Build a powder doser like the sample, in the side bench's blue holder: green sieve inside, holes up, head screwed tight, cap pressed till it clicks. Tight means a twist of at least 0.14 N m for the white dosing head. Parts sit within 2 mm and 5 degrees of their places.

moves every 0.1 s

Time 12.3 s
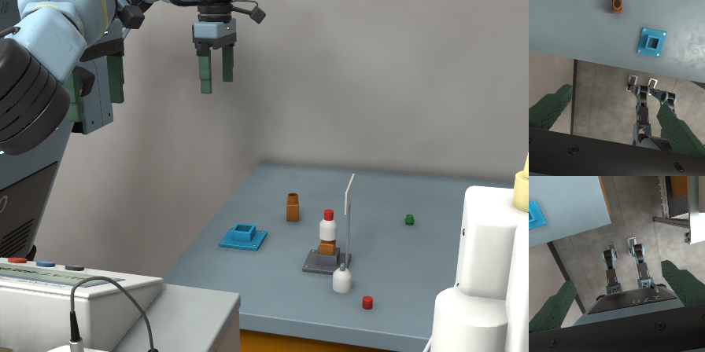C520 R435560486500600500471500404110e432539416 L475568570501600500471500404110e423525626

hold
B499501497
B496504488
B491508475
B487512463
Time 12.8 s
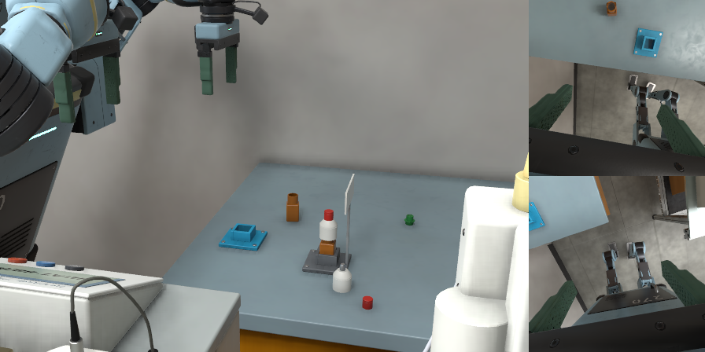C520 R433560485500600500466501406110e427539416 L477568567501600500466500406110e426525626

B484515452
B481519443
B478521435
B476523430
B475524426
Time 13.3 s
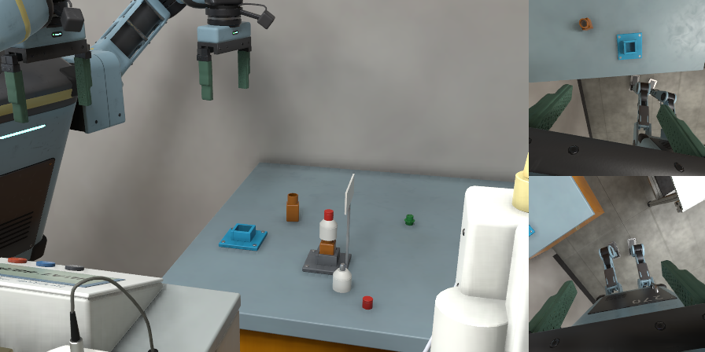C520 R418560484500600500445501417110e398539418 L481568553501600500444500417110e444525622

B475525425
B475525425
B476524427
B478523432
B480520439
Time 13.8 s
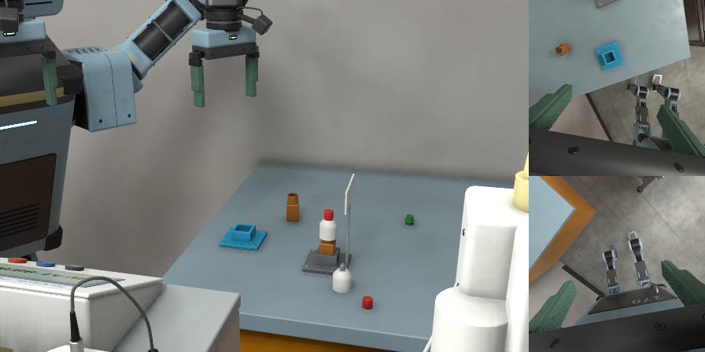C520 R403560488501600500424501435110e365539429 L481568537501600499424500435110e465525613

B482517447
B485514457
B489510468
B493506480
B498502492
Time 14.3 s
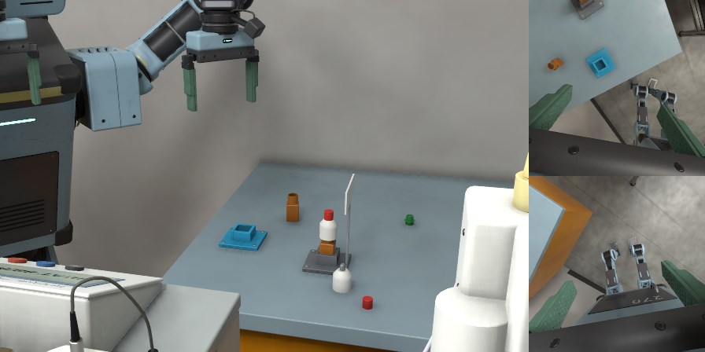C520 R396560491500600500416500445110e348539439 L480568530501600499416500445110e475525606

hold
hold
hold
hold
L506509507500503500460
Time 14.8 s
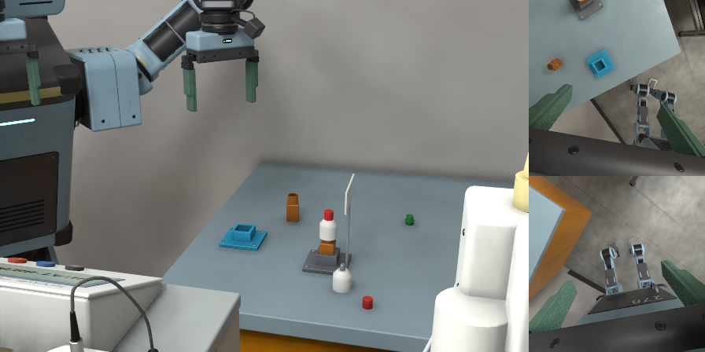C520 R396560490500600500417500445110e348539439 L480568529501600499416500446109e475525605

L512519513500506500460
L518529519500509500460
L522534523500511500468
L521533523500511500500e514549519
L519529521500510500500e507540517
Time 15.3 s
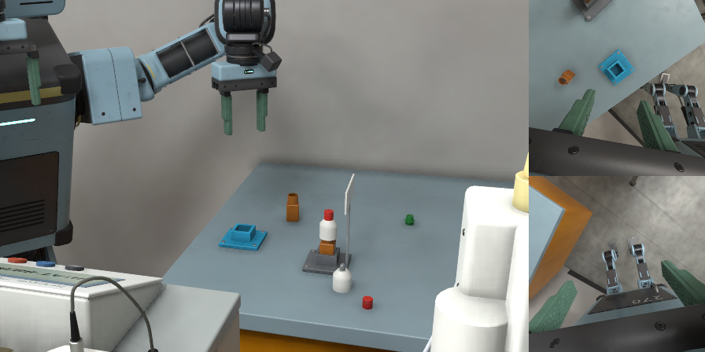C520 R396560490500600500417500445110e348539439 L491585541500600498408499462055e483546615

L517527519501510500500e500527516
L515527517501509500500e492509516
L515526517501508500500e485491517
L517526520500509499500e483488517
L520531523500511499500
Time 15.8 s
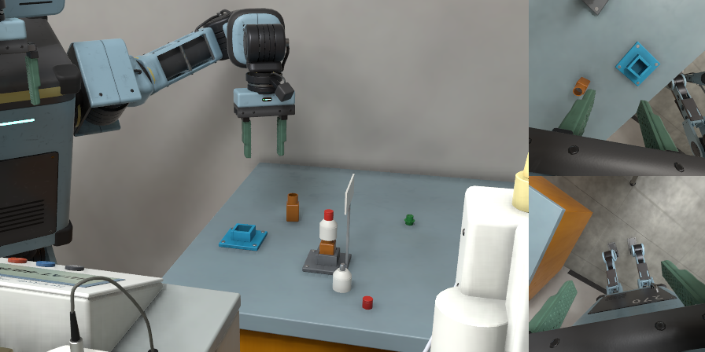C520 R396560490501600500416501445110e348539439 L500600551500600499402500479055e478550624

L523536525500512500500
L524538526500512500500
L523536525500512500500
L520530522501510500500
L516525518501508499500
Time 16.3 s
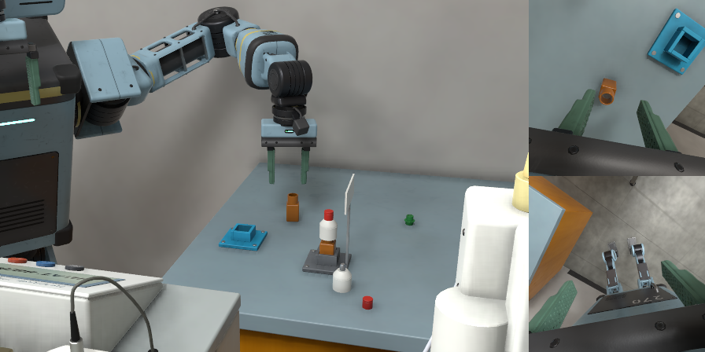C520 R396560490500600500416500445110e348539439 L512619564500600500400500500055e473549629

L511518513500506499500
L507511508500504500500
hold
hold
L500500500
hold
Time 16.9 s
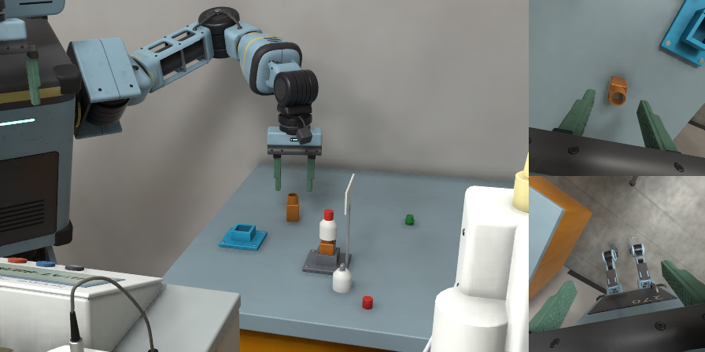C520 R396560490500600500416500445110e348539439 L515623567500600500400500505055e473549629

L500504500
L500513501
L499521501
L499524501
L499521501500500500489
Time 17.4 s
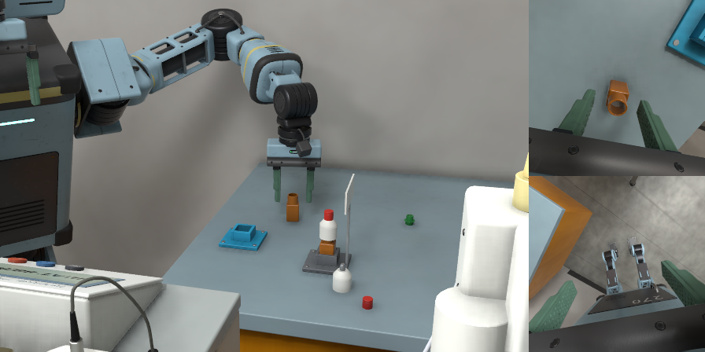C520 R396560490500600500416500445110e348539439 L514631567500600500400500505055e475550628

L499513500
L500505500
hold
L500500500
L500500500500500500477
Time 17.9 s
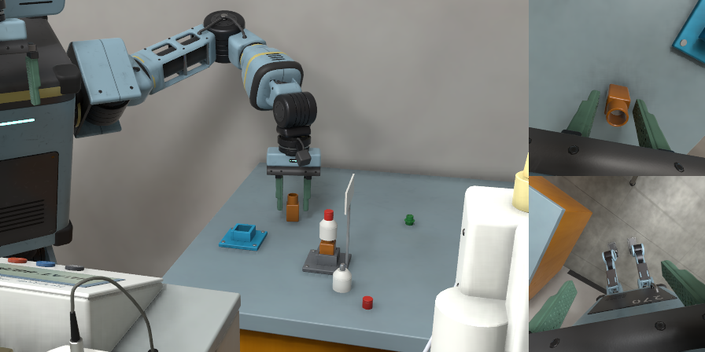C520 R396560490500600500416500445110e348539439 L514634567500600500400500505044e476551627

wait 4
L500500500500500500492
hold
hold
L496490496500501499500
L490480491499502499500
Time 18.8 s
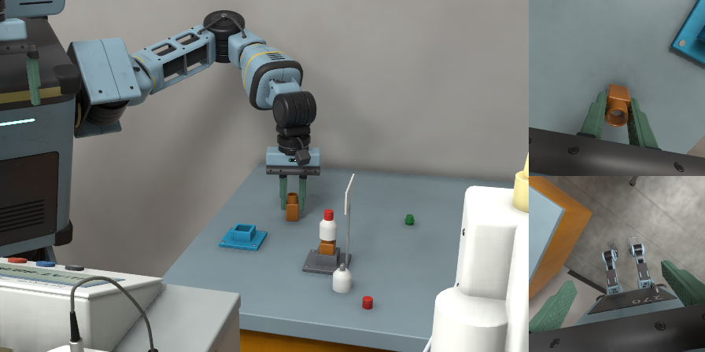C520 R396560490500600500416500445110e348539439 L514633567500600500400500506026e475551628

L479478479497505498500
L469481468496507498500
L464486464497508498500
L463489464496508498500e510514494
L466493467496507498500
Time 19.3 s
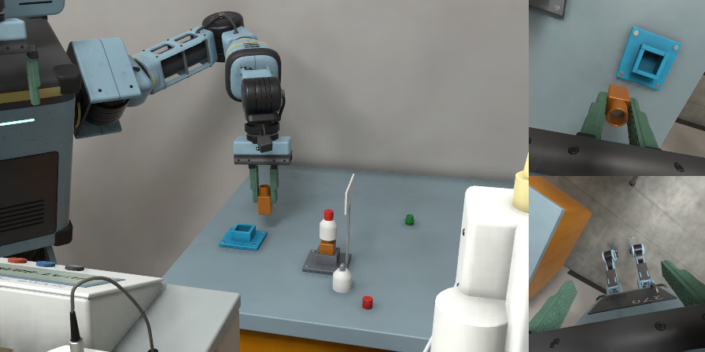C520 R396560490500600500416500445110e348539439 L498623550505600494402506518026e476552627

L472497472497506498500
L482503482498505499500
L490507490498503499500
L496505496
hold
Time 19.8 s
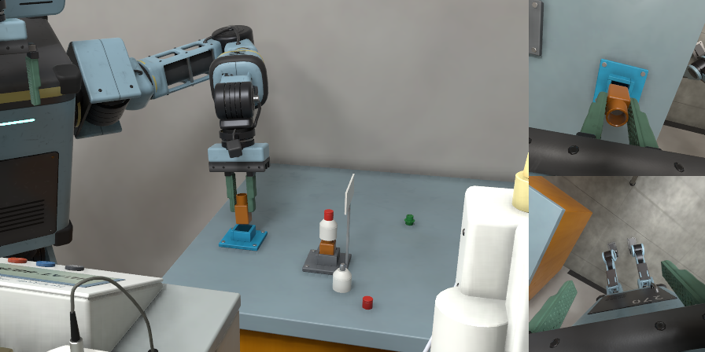C520 R396560490500600500416500445110e348539439 L489624541507599489404509525026e481558623

L500500500
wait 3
L500501500
L500504500
L500506500
L500505499
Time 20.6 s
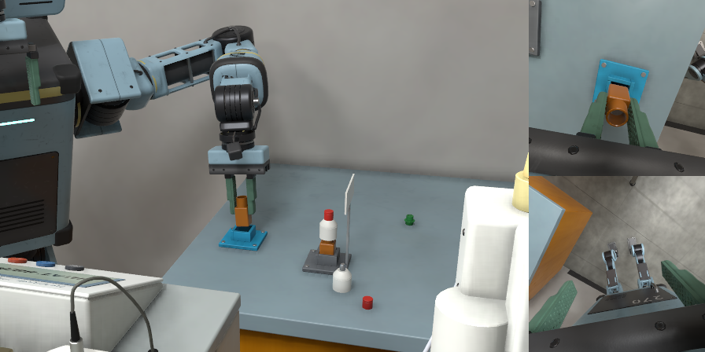C520 R396560490500600500416500445110e348539439 L489626541507599490403509524026e481558623

L500504499
L500503501
L499502503
L498501504500500501500
L499502502503500502500
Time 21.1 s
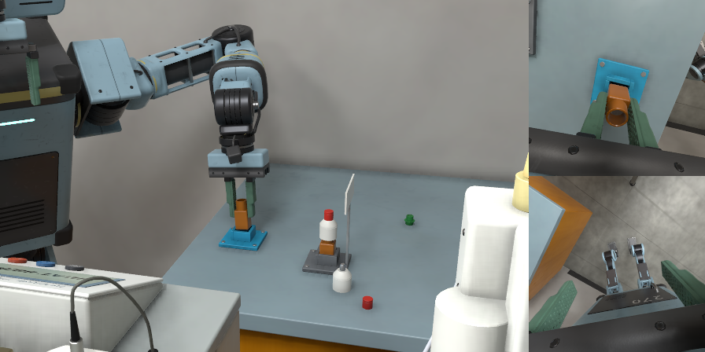C520 R396560490500600500416500445110e348539439 L488627542506599489403509525026e481558623

L500503500506500503500
L501504499507500504500
L501505499506500504500
L501504499504500502500
L501505499502500501500
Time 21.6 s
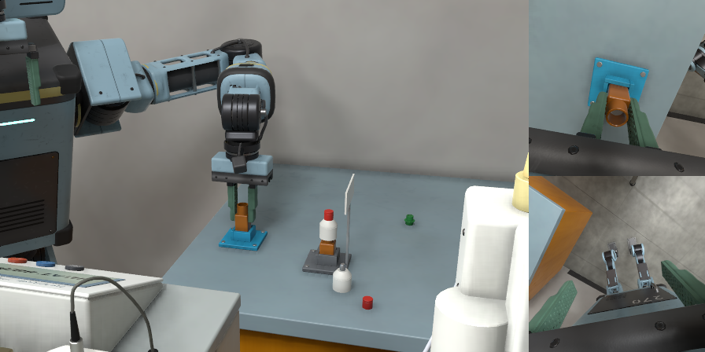C520 R396560490500600500416500445110e348539439 L489630541500600499403500525026e486565618

L501505499
L500506500
L500506500
L500504500
L500502500
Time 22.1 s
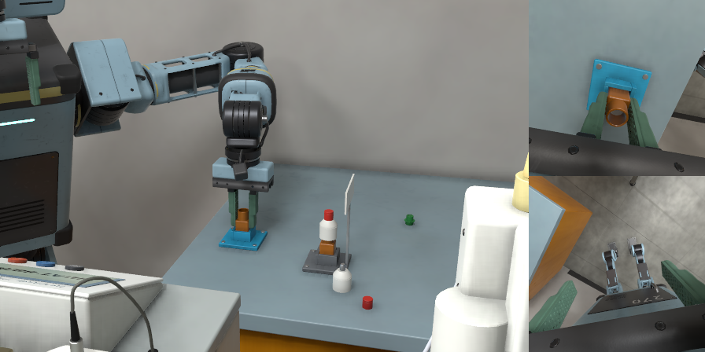C520 R396560490500600500416500445110e348539439 L489632541500600500403500525026e486567618

hold
hold
L500500500500500500523
hold
hold
hold
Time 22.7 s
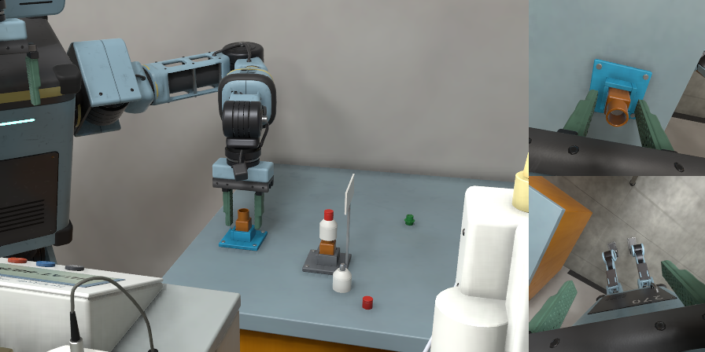C520 R396560490500600500416500445110e348539439 L489632541500600500403500525049e486567618

hold
hold
L500488500500500500494
L503474500500499500500
L514466502499491500500
L526467505497481501500
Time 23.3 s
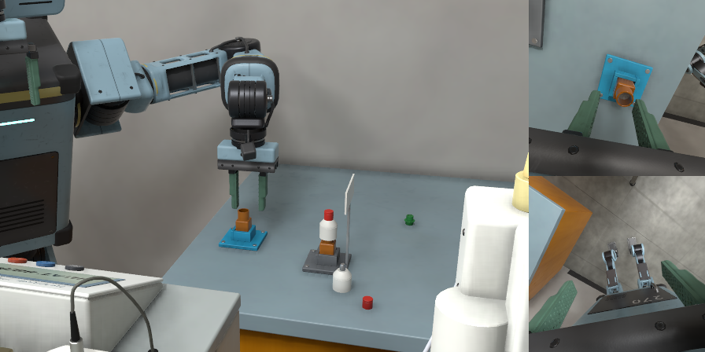C520 R396560490500600500416500445110e348539439 L493621542500600498401500516043e485564619

L539481508496477500500
L548497509496476500500
L551507510496475500500
L552510511496475499500
L552511511497475498500
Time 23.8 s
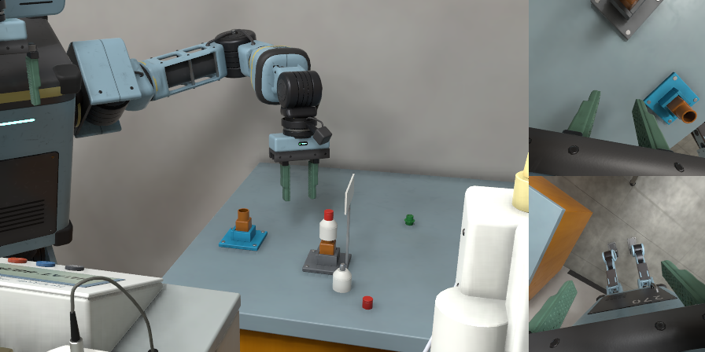C520 R396560490500600500416500445110e348539439 L519621548502600491405499469043e483560621

L552511510497475498500
L552511510496475497500
L553512511497475497500
L553511511497476497500
L553511511497476496500
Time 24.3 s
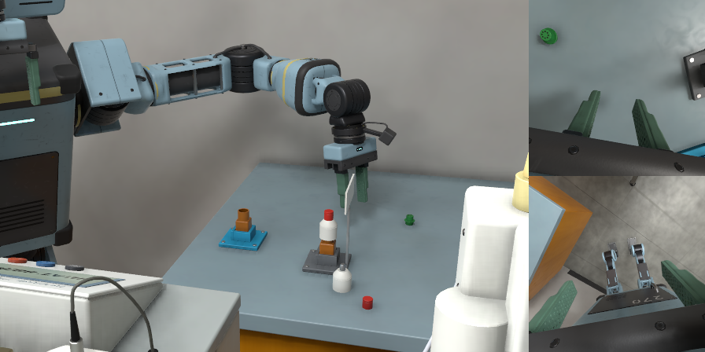C520 R396560490501600500416500445110e348539439 L548626554511599487429499429043e487568617

L553511510498475495500
L552511510498476495500
L547509510499478496500
L539508508499482497500
L528506505500487497500e507513478
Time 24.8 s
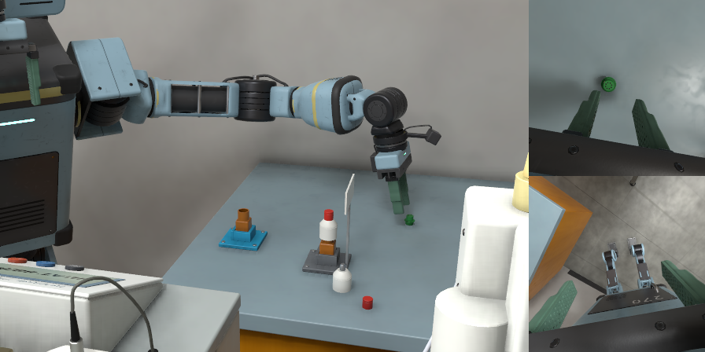C520 R396560490500600500416500445110e348539439 L572631560521597490462499407043e493584604

L519504503500491497500
L510501501500495498500
hold
L500500500
hold
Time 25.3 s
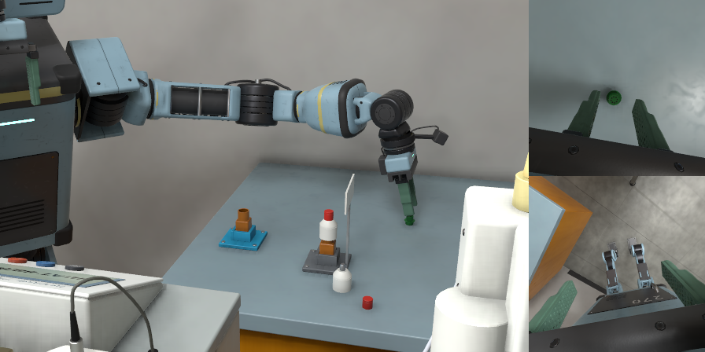C520 R396560490500600500416500445110e348539439 L576632560523597492468500405043e494585600

L500501500
L501508501
L501515502500500500489
L500513501
L500506500
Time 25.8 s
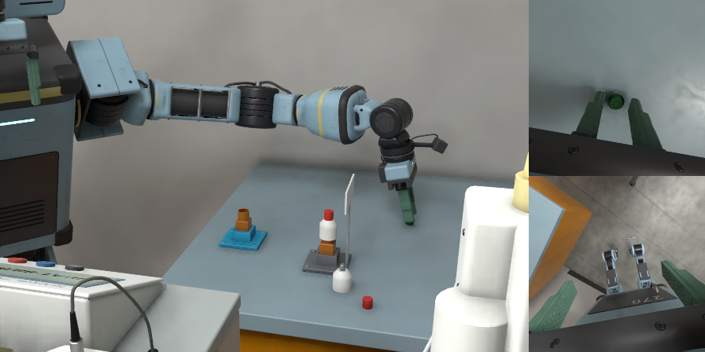C520 R396560490500600500416500445110e348539439 L576637561523597492468500405032e494586600

L500502500
hold
hold
L500500500500500500478
hold
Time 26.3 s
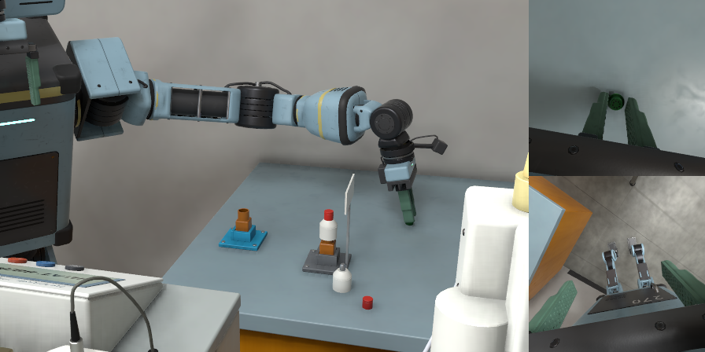C520 R396560490500600500416500445110e348539439 L576637561523597492468500405016e494587600

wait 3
L500500500500500500496
L500500500500500500504
hold
hold
L495490499500502500500
L488481497500506500500
L474479494500513500500
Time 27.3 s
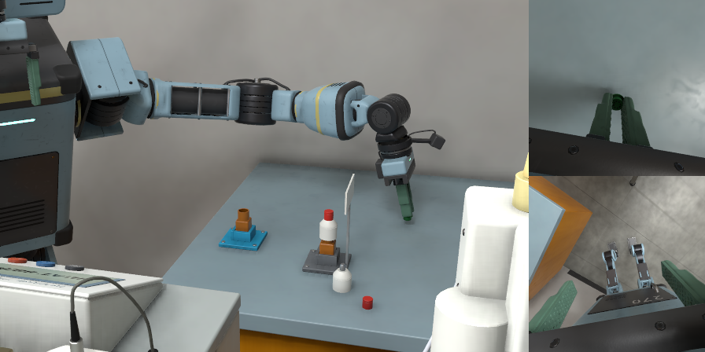C520 R396560490500600500416500445110e348539439 L574633560523597491464500407013e494584603

L460483491500520500500
L452486489500524501500
L450490488500524502500
L449492488500524502500e484465522
L449492489499524501500e484471519
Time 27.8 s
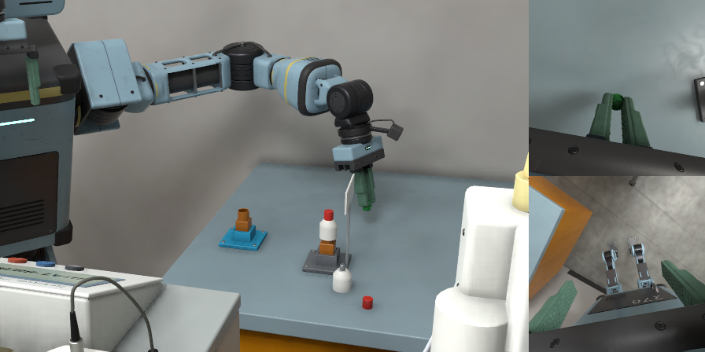C520 R396560490500600500416500445110e348539439 L549626554518597484430501429013e486565618

L449491489499525501500e485476516
L450491489500524501500
L450491489500524501500
L451491489500525501500
L450490489499525501500
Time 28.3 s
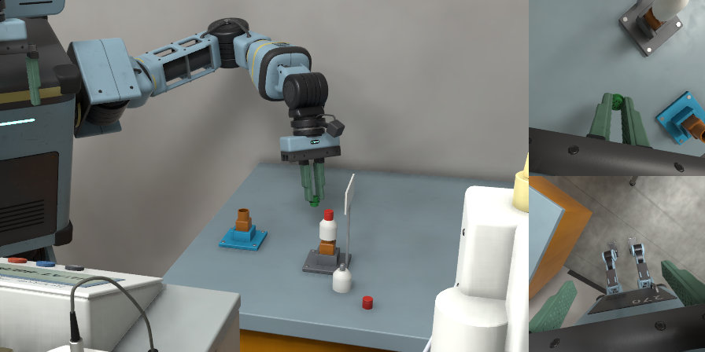C520 R396560490500600500416500445110e348539439 L522621548509597477405501468013e478554625

L450491489499524501500
L450491489500524501500
L451492490500524501500
L457494491500521501500
L464497493500518501500
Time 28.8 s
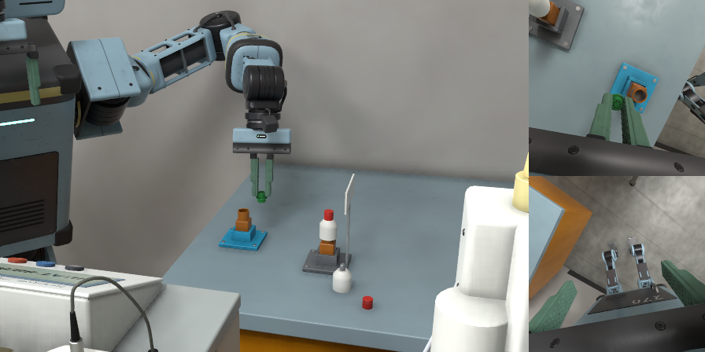C520 R396560490500600500416500445110e348539439 L496617542498597476401500511013e475551628

L476503495500513500500
L487507497499509500500
L495506498
hold
L500500500
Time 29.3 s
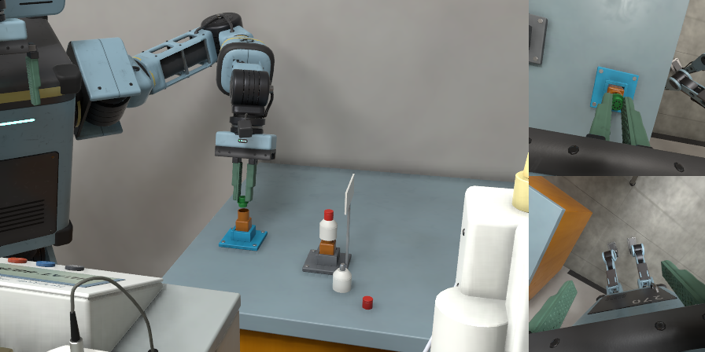C520 R396560490500600500416500445110e348539439 L488618541494597476403500525013e475552628

hold
hold
L501503501
L501505501
L500506500
L500506500
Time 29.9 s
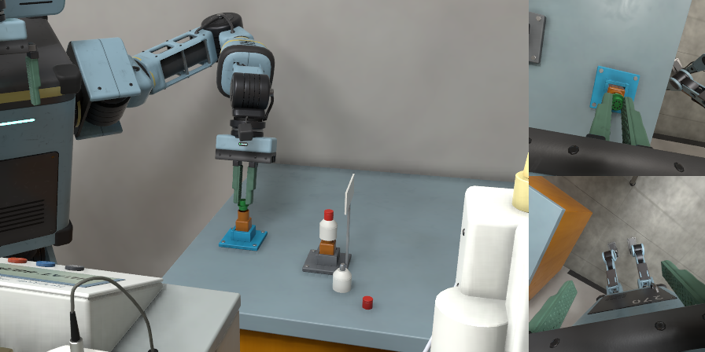C520 R396560490500600500416500445110e348539439 L489621541494597476403500525013e475552628

L500506500
L500505500
L500505500
hold
L500501500
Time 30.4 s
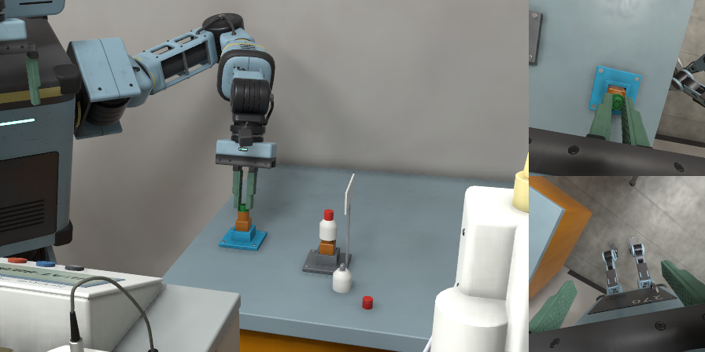C520 R396560490500600500416500445110e348539439 L489623541494597476403500525013e476552627

hold
hold
L500500500500500500523
hold
hold
hold
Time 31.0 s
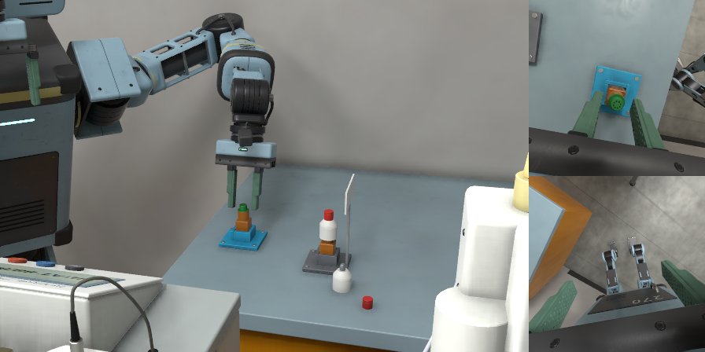C520 R396560490500600500416500445110e348539439 L489623541494597476403500525036e476552627

hold
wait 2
L504501491500488500523
L508501480499475500500
L511501473498467500500
L513501470497462499500
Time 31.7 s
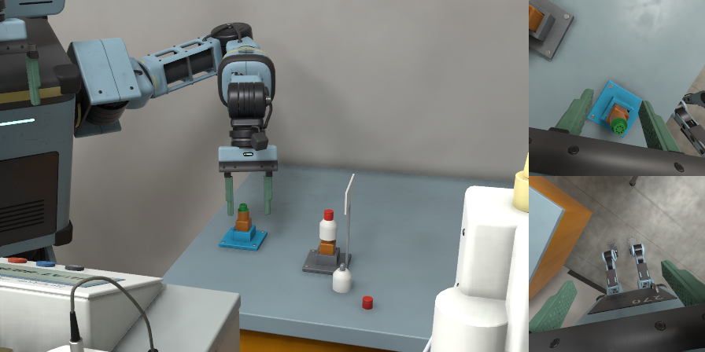C520 R396560490500600500416500445110e348539439 L493623532504596474401500486059e481557623

L513501469498459499500
L514501468498458499500
L516501467497456498500e523563459
L519502467498453497500e519563446
L523501467498450496500e514555435
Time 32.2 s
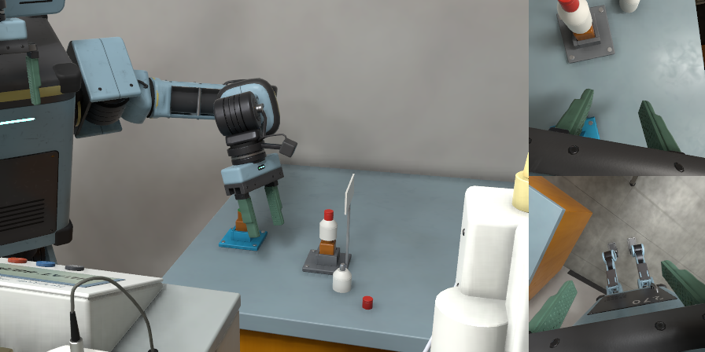C520 R396560490500600500417500445110e348539439 L502624515526595482444500417059e493585603

L526501469499447496500e510538433
L529501472500447496500e508512438
L532501476500448495500e507490446
L534501480501449495500e505479451
L533501484502451495500e503475454
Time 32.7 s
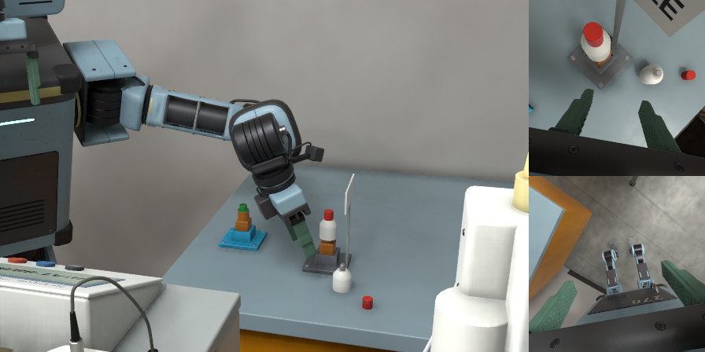C520 R396560490500600500416500445110e348539439 L518624501535592516539501408059e498591571

L531501486502453496500e499475456
L528500488502458497500e496477458
L525499489501463497500e493479461
L520500491501470498500e491484467
L515499493501478498500
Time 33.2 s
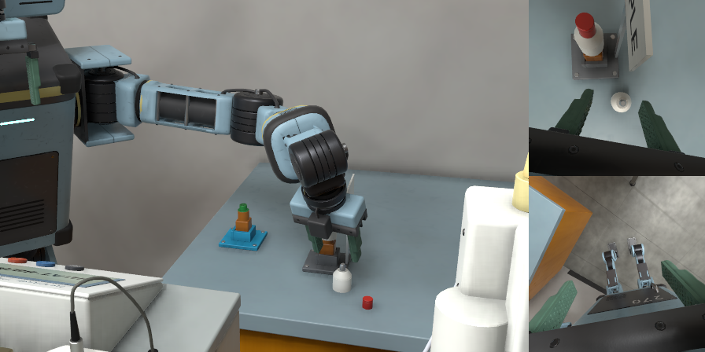C520 R396560490500600500416500445110e348539439 L531624495519590539589501455059e495579548

L510501496501487499500
hold
hold
hold
hold
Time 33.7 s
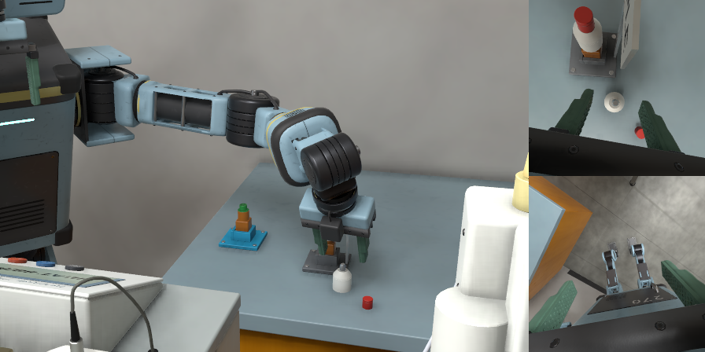C520 R396560490500600500416500445110e348539439 L533625494517590541592500461059e493579543

L500512500
L500523500
L500528500
L500526499499500500489
L500518499
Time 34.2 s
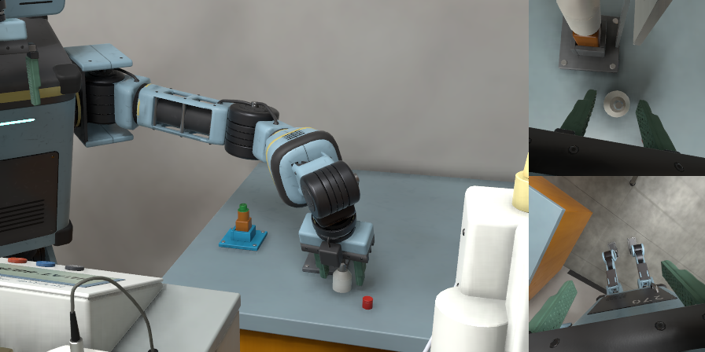C520 R396560490500600500416500445110e348539439 L533637494516590540592500461048e493584542

L500508500
hold
hold
L500500500500500500479
hold
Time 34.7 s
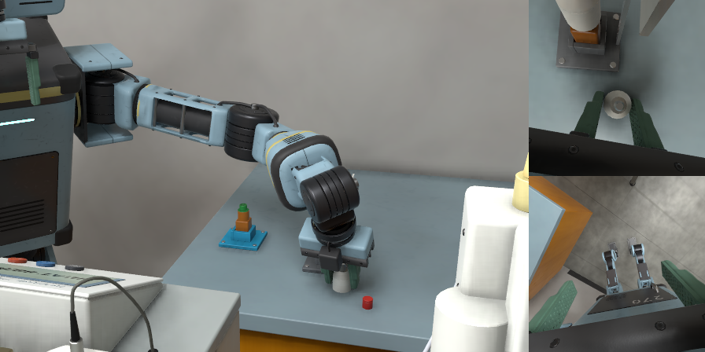C520 R396560490500600500416500445110e348539439 L533638494517590540592500461031e493585542

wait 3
L500500500500500500494
hold
hold
L495489502500501500500
L489480506500502500500
L478477512500505500500e511485525
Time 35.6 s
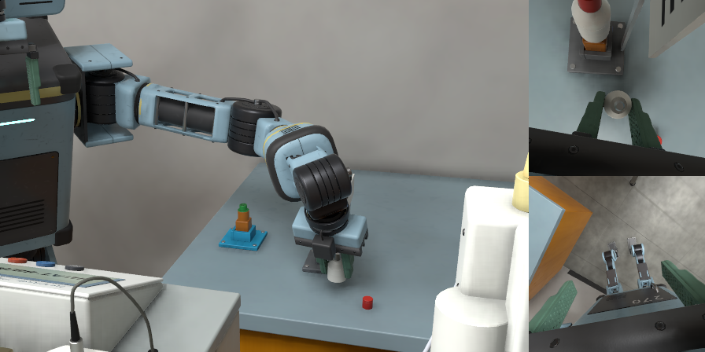C520 R396560490500600500416500445110e348539439 L529632495518590539591500459031e494584546

L466480518500508500500e512482533
L459483522501510500500e510479535
L457485523501510501500e507475532
L457486527501510501500e505473530
L460485531500510501500e503473531
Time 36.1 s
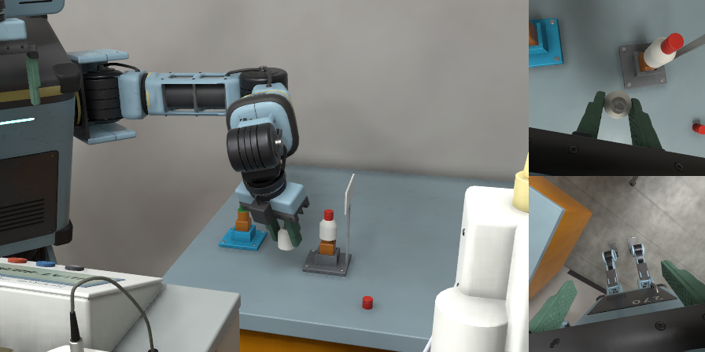C520 R396560490500600500416500445110e348539439 L507623508527590535581499442031e499571564

L465486538500510502500e502481538
L471485542501509502500e500488539
L477486545501510501500
L481486546500510501500
L483490543501509501500
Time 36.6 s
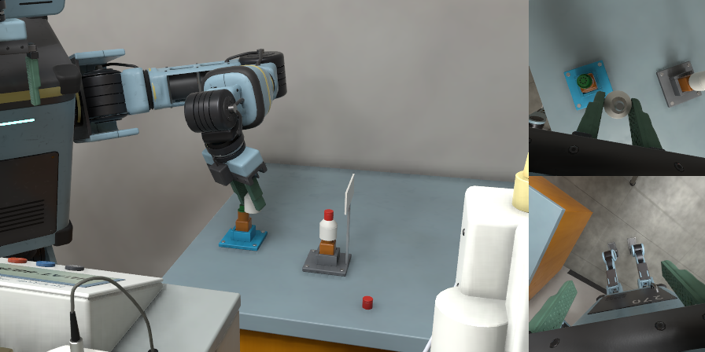C520 R396560490500600500416500445110e348539439 L493615531532590529569499427031e498566587

L486493537501508500500
L490499526501506500500
L494505515501504500500
L498505506
hold
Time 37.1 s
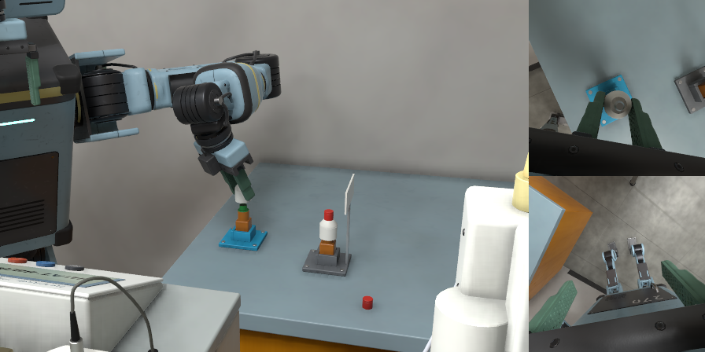C520 R396560490500600500416500445110e348539439 L489616541534590527562500422031e495569599

hold
hold
L500502499502500498500
L499503499504500495500e504492486
Re499499500 L498503499506500493500e504485482
L498503499506500492500e503483480
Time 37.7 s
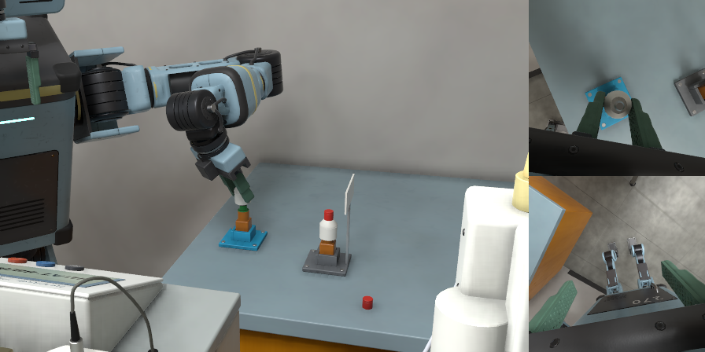C520 R396560490500600500417500445110e348538439 L489617541540586532562500422031e496566594

L499503499505500492500e502485480
L499502499505500493500
L499504500e501493488
L500505500
L500505500
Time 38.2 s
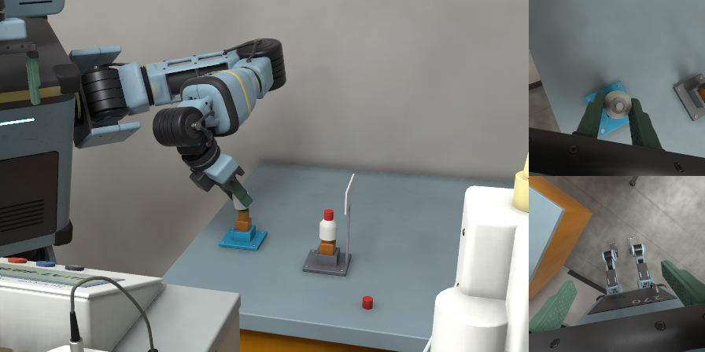C520 R396560490500600500417500445110e348538439 L488619541548579538563500422031e497561587

L500506500
L500505500
L502503501
L503501502499500501500
L502501502496500505500
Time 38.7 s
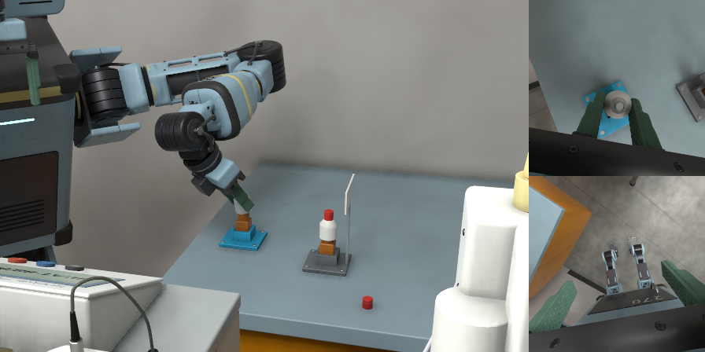C520 R396560490500600500416500445110e348538439 L489621541547580538563500422031e497562588

L501502501493500508500
L501502501492500509500
L500502500493500509500
L499501500496500506500
L500501499498500503500
